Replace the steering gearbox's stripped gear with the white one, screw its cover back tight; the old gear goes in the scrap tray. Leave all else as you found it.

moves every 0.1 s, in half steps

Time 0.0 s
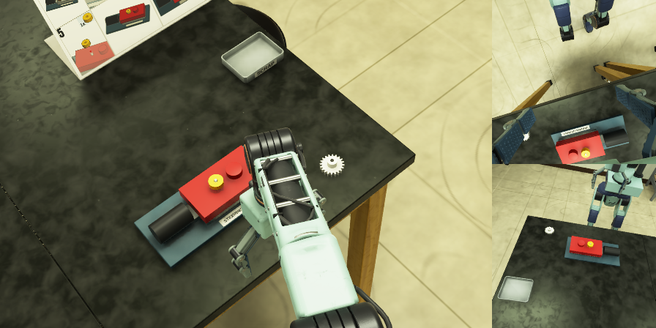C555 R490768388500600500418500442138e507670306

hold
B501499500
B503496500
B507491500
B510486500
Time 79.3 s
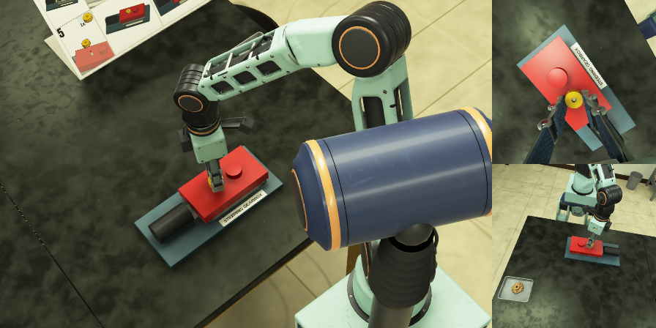C555 R457800447500600500518500402030e527683424

R499502501500606500500e481488474
R499502501500606500500
R499502501500604500500
R499502501500606500500
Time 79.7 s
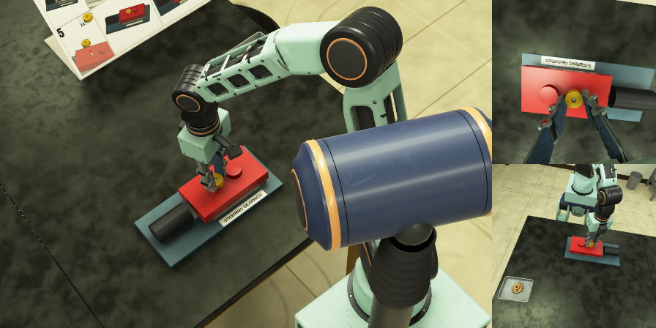C555 R457800447500600500442500419030e523680418

R499502501500608500500
R499502501500606500500
R499502501501606501500
R499502501501608501500e489496485
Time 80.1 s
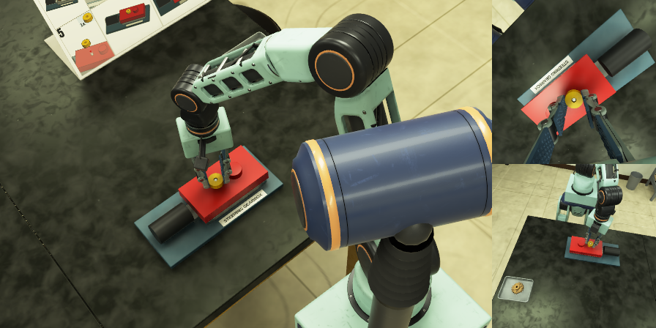C555 R457800447500600500401500487030e519678413

R499502501500606500500
R499502501500608503500
R499502501501606501500
R499502501500608500500
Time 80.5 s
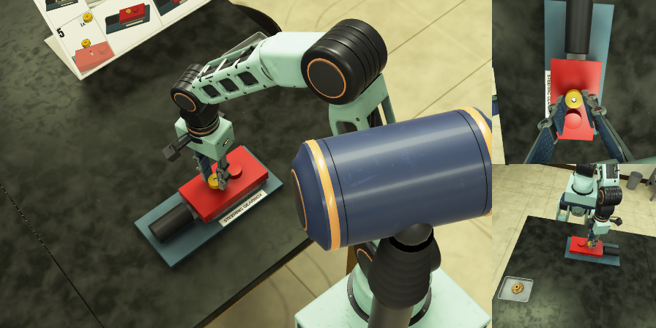C555 R457800447501600500422501563030e516678410

R499502501501606501500
R499502501501608501500
R499502501500606500500
R499502501500600500500
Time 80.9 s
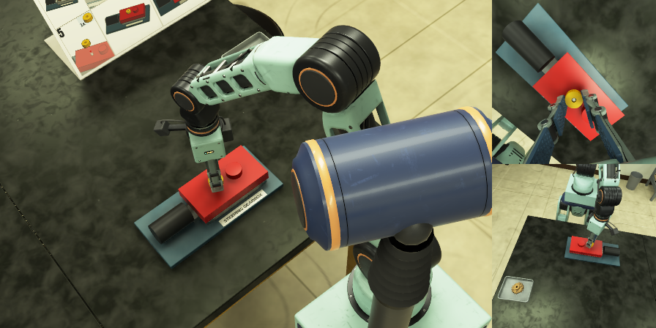C555 R457800447500600500482500598030e513677406

R499502501501562501500
hold
hold
hold
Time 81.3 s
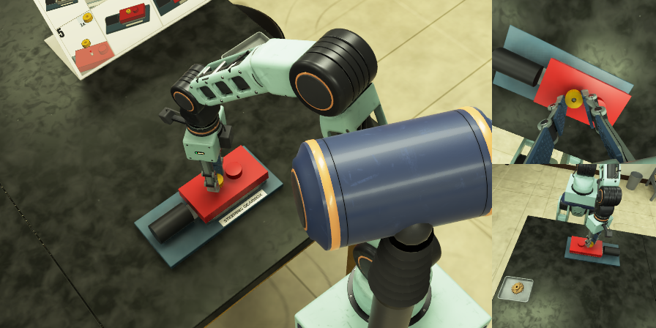C555 R457800447500600500520500598030e512677405

R499502501500500500514
R499502501500500500509
hold
hold
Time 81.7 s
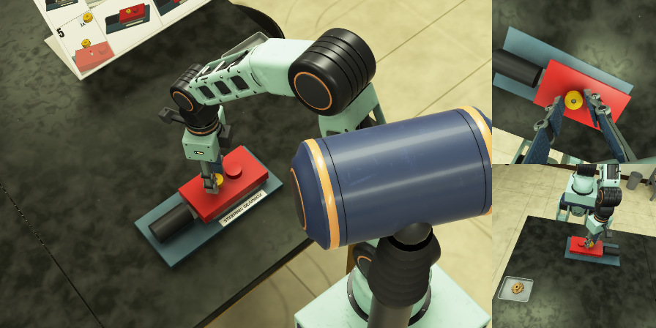C555 R457801447500600500520500598039e512677405

R501498499500490500500e507498504
R500492500500476500500e511498503
R500490500500450500500e511498503
R499494499500420500500e511500506
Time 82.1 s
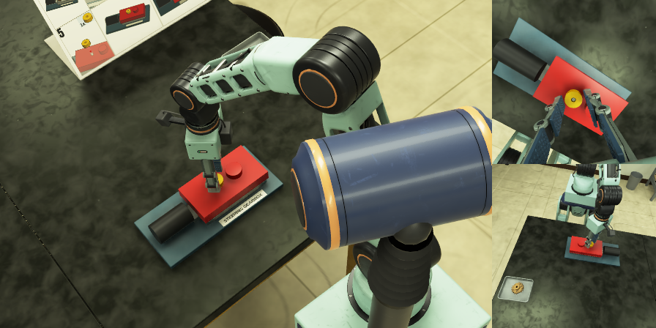C555 R457799447500600500507500600039e514677406

R500498500500402500500
R501500501500396500500
R500500500500396500500
R501502499500396500500
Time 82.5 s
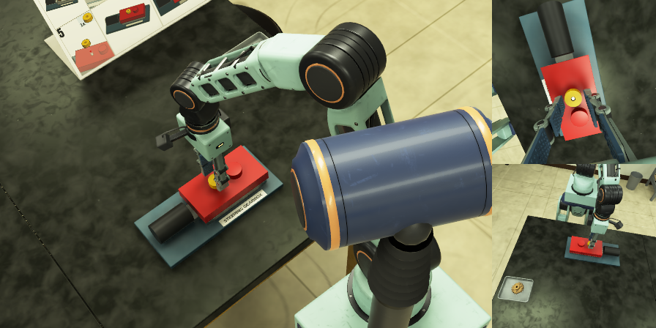C555 R457799447500600500430500572039e516677408

R500500500500396500500
R500500500500396500500e515502519
R500500500500396500500
R501500501500398500500
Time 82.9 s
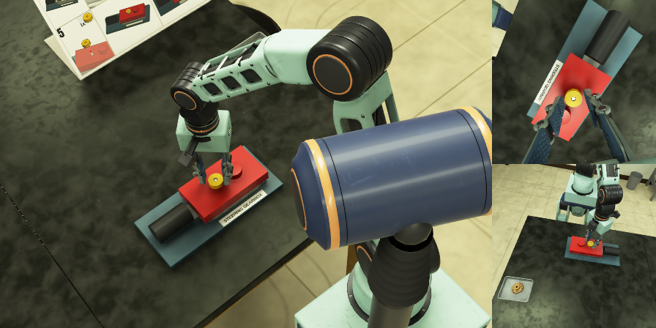C555 R457799447500600500400500501039e519678412

R500500500500396500500
R500500500500394500500e518506522
R500500500500396500500
R500500500500398500500
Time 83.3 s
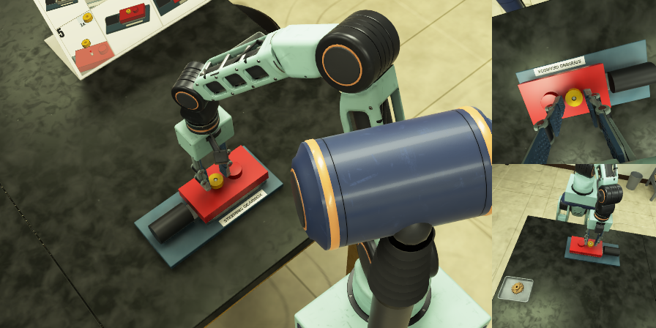C555 R457799447500600500429500430039e522679416

R500502500500396500500
R500500500500394500500e520510528
R500500500500396500500
R500500500501396501500
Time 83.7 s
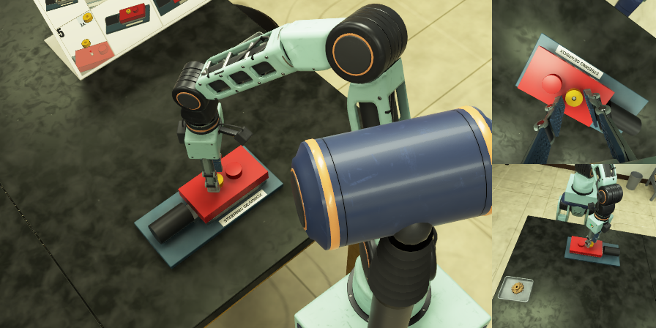C555 R457799447500600500491500400039e526681422

R500502500500396500500e522516532
R500500500501394499500
R499500501500396500500
R500500500500398500500e524526540
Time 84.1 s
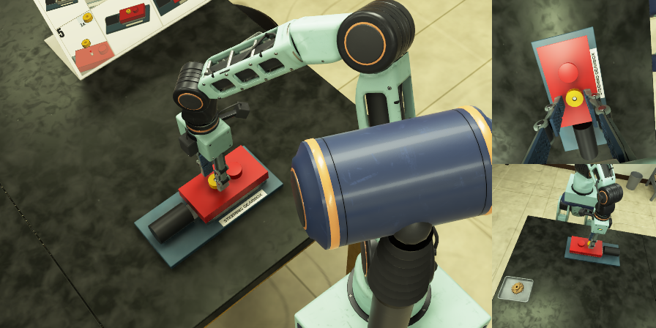C555 R457799447500600500571500430039e531685428

R500500500500396500500
R500502500500394500500
R500502500500396500500
R501500499500396500500
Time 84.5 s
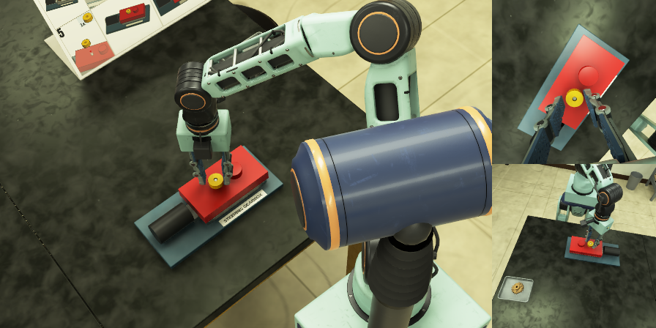C555 R457799447500600500600500503039e536691437

R500500500500396500500e523538542
R500502500500394500500
R500502500500396500500
R500500500500398500500
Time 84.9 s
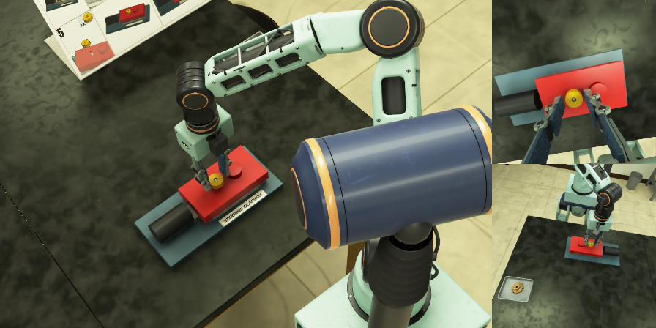C555 R457799447500600500569500573039e540700446

R500500500500396500500e514546536
R500500500500396500500
R500502500500420500500
R500506500500462500500
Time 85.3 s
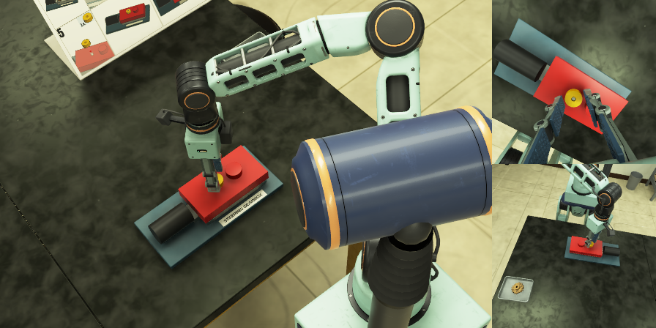C555 R457799447500600500503500600039e542708452

R500508500
R500504500500500500500
hold
R501500499500500500461
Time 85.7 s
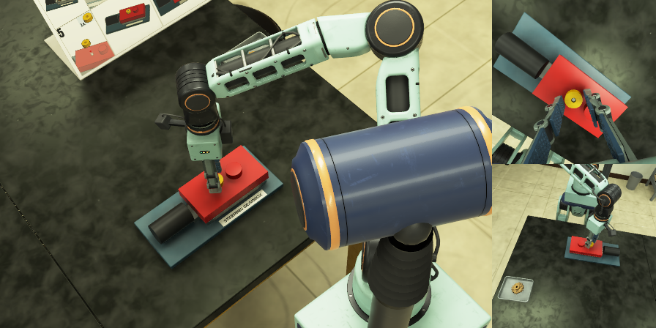C555 R457800447500600500499500600039e542709453

hold
R500500500
hold
hold
hold
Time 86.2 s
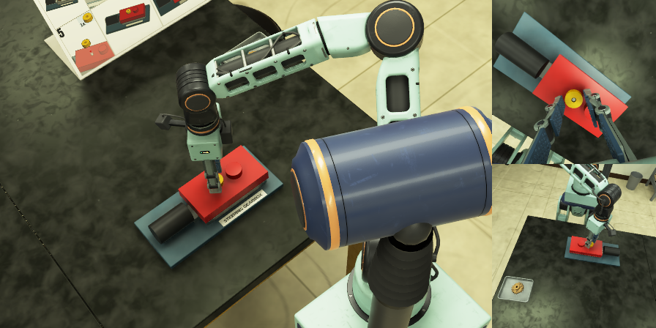C555 R457800447500600500499500600035e542709453

hold
hold
hold
hold
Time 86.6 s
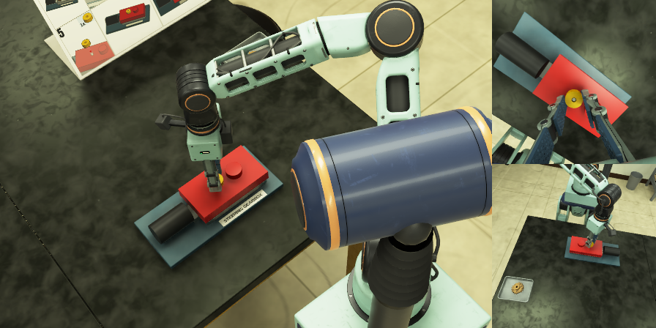C555 R457800447500600500499500600031e542709453

R500500500500508500500
R500500500500546500500
R500500500500584500500e492468477
R500500500500604500500
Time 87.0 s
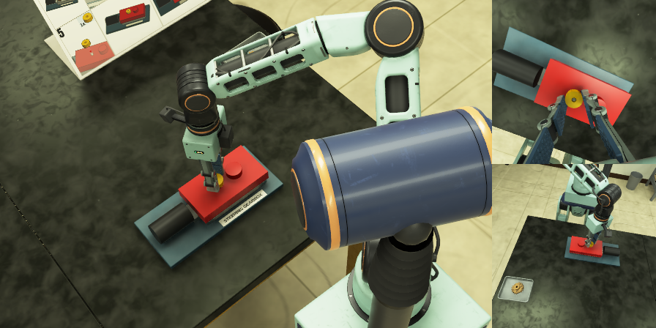C555 R457800447500600500531500595031e542705450

R500500500500608500500
R499500501500608500500
R499500501500604500500e483464467
R499500501500606500500
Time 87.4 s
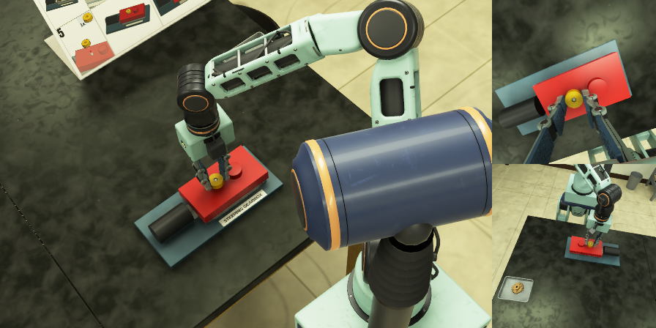C555 R457800447500600500590500543031e538696442

R499500501500606500500
R500500500500608500500
R500500500500606500500
R499500501500606500500e480472464
